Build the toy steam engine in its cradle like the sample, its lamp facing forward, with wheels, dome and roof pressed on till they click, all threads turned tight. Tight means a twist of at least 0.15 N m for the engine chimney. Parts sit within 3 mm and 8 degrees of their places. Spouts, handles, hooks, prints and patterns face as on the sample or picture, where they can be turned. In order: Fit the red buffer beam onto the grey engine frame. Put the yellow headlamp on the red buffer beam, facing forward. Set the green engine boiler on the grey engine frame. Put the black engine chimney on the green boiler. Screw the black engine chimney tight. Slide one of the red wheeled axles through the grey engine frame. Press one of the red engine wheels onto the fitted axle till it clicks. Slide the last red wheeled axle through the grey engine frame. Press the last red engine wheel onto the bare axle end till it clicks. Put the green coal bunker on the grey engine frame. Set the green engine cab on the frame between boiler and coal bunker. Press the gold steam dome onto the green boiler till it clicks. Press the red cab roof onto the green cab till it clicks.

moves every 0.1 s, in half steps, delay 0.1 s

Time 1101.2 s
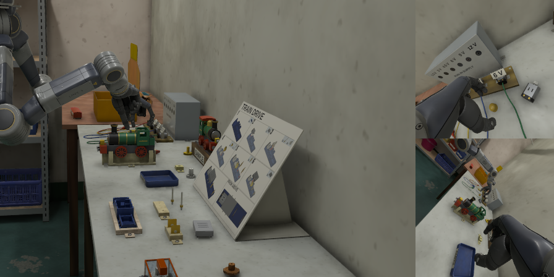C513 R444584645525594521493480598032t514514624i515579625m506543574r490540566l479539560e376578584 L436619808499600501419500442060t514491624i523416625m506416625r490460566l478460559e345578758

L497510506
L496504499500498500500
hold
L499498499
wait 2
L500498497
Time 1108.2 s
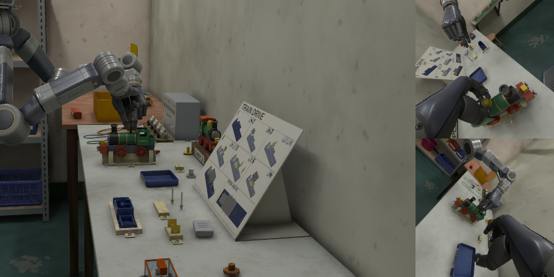C513 R444584645525594522493480598032t514514624i515579625m506543574r490540566l479539560e376578584 L438600706501600502473499596012t515465623i525438625m505437625r490457556l478459551e364571750

L497510500i496517494
L499510501
L499510501
L497510500
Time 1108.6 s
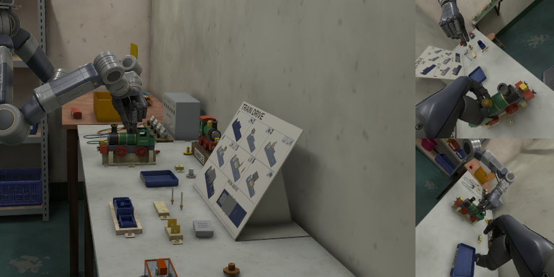C513 R444584645525594522493480598032t514514624i515579625m506543574r490540566l479539560e376578584 L438603706500600501473499596013t515465623i524437625m506437625r490457556l478459551e363572750

L497512500
L499514501
L499518501
L499522501
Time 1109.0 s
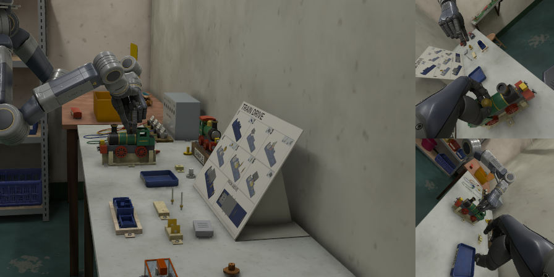C513 R444584645525594522493480598032t514514624i515579625m506543574r490540566l479539560e376578584 L438603706501600501473499596013t515466623i524438625m506438625r490457556l478459551e363572750

hold
hold
L499510501t503476491i498513496m500511496
L497498503501500501500t501492498i499504499m500504499
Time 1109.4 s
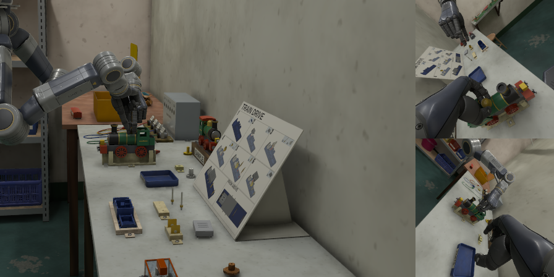C513 R444584645525594522493480598032t514514624i515579625m506543574r490540566l479539560e376578584 L438603706501600501473500596013t515466623i524438625m506438624r490457556l478459551e363572750

L497498503500500500500t500501500i500499500m500499500
L497498503t500502500i500498500m500498500
L496482501t499503500i500497500m500497500e504490510
L497462503500496500500t499503500i500496500m500497500
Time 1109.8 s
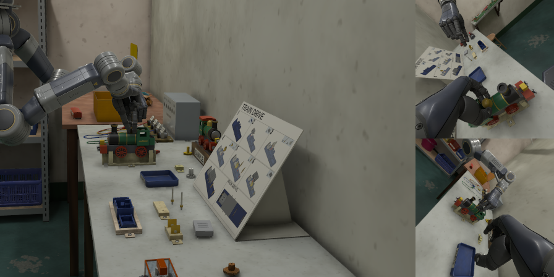C513 R445584645525594522493480598032t514514624i515579625m506543574r490540566l479539560e376578584 L438603706501600501473499596018t515468624i524435626m506435625r490457556l478459551e363572750

L502446507501478499500t500508500i499494500m500493500r500501502l500500503
L503442514500458497500t500507500i500496500m500496500r500502506l500501503
L506458525500442497500r500501504l501502506
L509478534503434497500r500501503
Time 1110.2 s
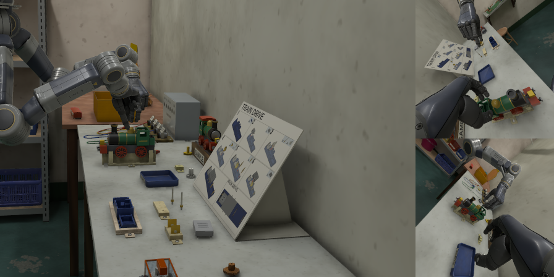C513 R445584645525594522493479598032t514514624i515579625m506543574r490540566l479539560e376578584 L439592708502600502452500588031t515476624i524430626m506430625r490459560l478459554e362571752

L513492538503430497500r500500502l500500503
L514502541503430497500l500500502
L514510541503430497500r500500502l500500502
L515514542504430499500r500500502
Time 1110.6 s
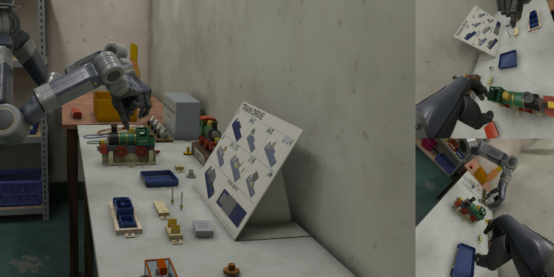C513 R444584645525594522493480598032t514514624i515579625m506543574r490540566l479539560e376578584 L443591717502600505414499551032t515476624i524430626m506430625r490459563l479460558e357575751

L515520542504432499500r500500502
L515524542504432499500r500500502
L515530542503430500500
L515534542503430500500r500501501e515498487
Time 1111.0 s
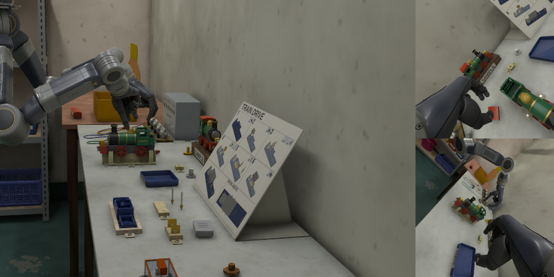C513 R444584645525594522493480598032t514514624i515579625m506543574r490540566l479539560e376578584 L447595726500600508400500500032t515476624i524430626m506430625r490459565l479461559e355579747

L515538542504432501500
L516542541506432500500
L515548539504430501500
L513556538503432500500
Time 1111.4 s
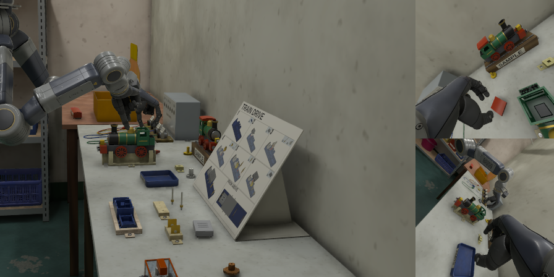C513 R444584645525594522493480598032t514514624i515579625m506543574r490540566l479539560e376578584 L451605735494599509414499450032t515476624i524430626m506430625r490460566l479461559e359578743

L511562532503436500500
L508566527503444500500
L505554515501460501500
L500538506500478500500
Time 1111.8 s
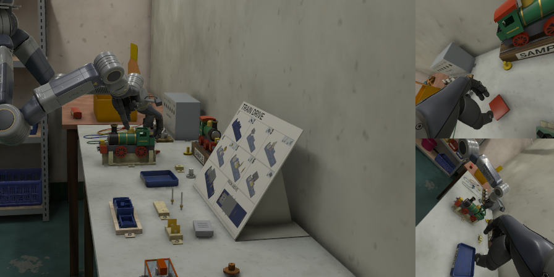C513 R445584645525594522493480598032t514514624i515579625m506543574r490540566l479539560e376578584 L453619742490599507445500417032t515476624i524430626m506430625r490460566l479461559e366575738

L497518503501490499500
hold
hold
hold
L499504499t500505500i500496500m500495500
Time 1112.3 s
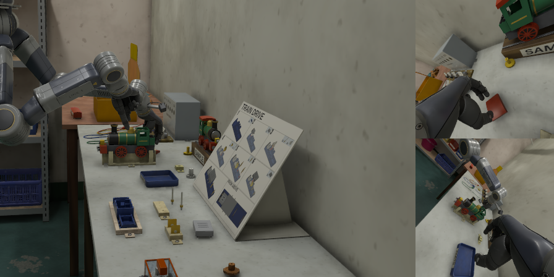C513 R444584645525594522493480598032t514514624i515579625m506543574r490540566l479539560e376578584 L453622743489599507451501413032t515476624i524430626m506430625r490460566l479461559e368574736

L499510499t500513500i500487500m500487500
L499516499t500517500i500483499m500483500
L499522501497500500500m500488500
L497526503i500494500
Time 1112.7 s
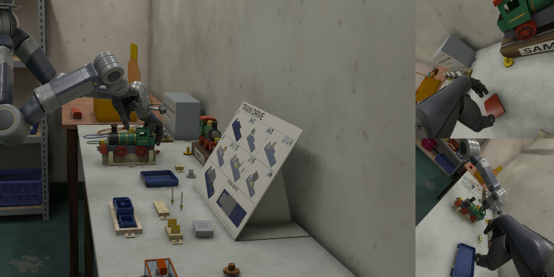C513 R445584645525594522493479598032t514514624i515579625m506543574r490540566l479539560e376578584 L454625742489599507451501413054t515487624i524418626m506418625r490460566l479461559e368574735

L497526500
L497520500
L497510500
L497504500
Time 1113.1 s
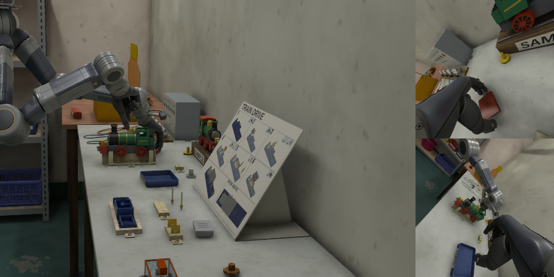C513 R445584645525594522493480598032t514514624i515579625m506543574r490540566l479539560e376578584 L454630742489599506451499413067t515494624i524412626m506413625r490460566l479461559e368574734

hold
hold
Lt500490501i500508500m500508500
Lt500486501i500511500m500512500
Li500511500m500512500
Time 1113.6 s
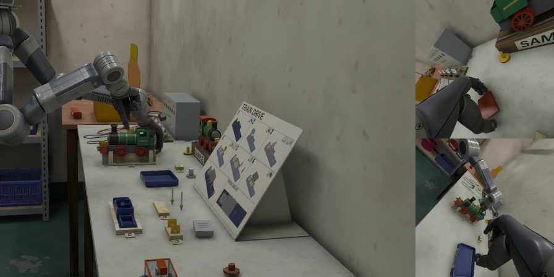C513 R444584645525594522493480598032t514514624i515579625m506543574r490540566l479539560e376578584 L454631742489599506451500413064t515493624i524413626m506414625r490460566l479461559e368574734

Lt500497500i500505500m500505500
Lt500501499i499501499m500501499
Lt501493499i499503500m500503499r500500499l500500499
Lt501486497i499506499m500506498r500500497l500500497
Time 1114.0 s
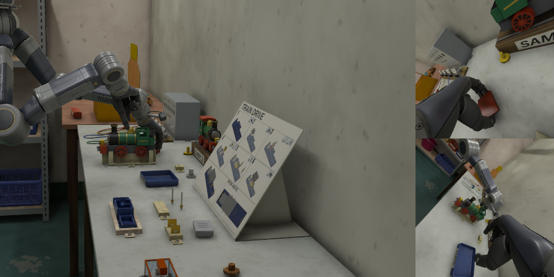C513 R444584645525594522493480598032t514514624i515579625m506543574r490540566l479539560e376578584 L454631742489599506451500413050t515487625i524421625m506422625r490460566l479461559e368574734

Lt501482497i499508499m500508498l501500497
L497490500500502500500r500500497
L497474500500504500500t501483498i500510499m500510498r500500497l501499498
L499450496500516500500i500509499l500500498e492500520
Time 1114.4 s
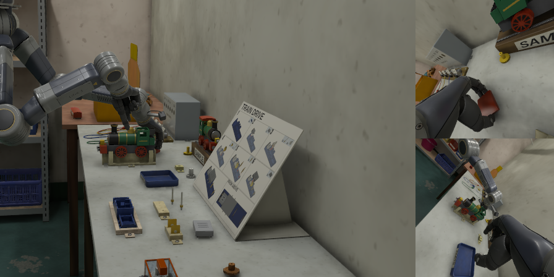C513 R445584645525594522493480598032t514514624i515579625m506543574r490540566l479539560e376578584 L453629742489599506450500414048t515484624i523422625m506422625r490460562l479461556e368574734

L497428489500538500500r500500497l500500498
L494422480500554500500t501482497r500500497l500500498
L491426472500562500500
L494434466499566501500r500499498l500499498
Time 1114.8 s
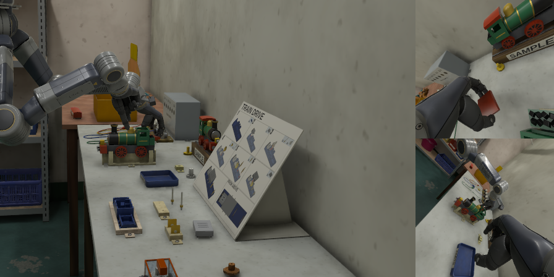C513 R444584645525594522493479598032t514514624i515579625m506543574r490540566l479539560e376578584 L453614739492599509425500433047t515485624i524422625m506422625r491460559l479460553e363576739

L494442463499566501500
L492450462500566500500
L492454462500568500500r499499499l500499499
L492458462500568500500e495492526
